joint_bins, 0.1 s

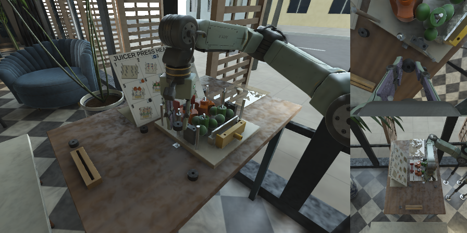R joints 32 101 -74 118 -73 98 -33, 587 195 127, 0 1 -100, -85 -52 -1, 30. Torso joints 611. Base. Camera 272 478 422, 64 -55 -54, -66 -75 -1

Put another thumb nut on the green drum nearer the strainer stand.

137 130 131 131 132 128 101 43 128 128 128 128
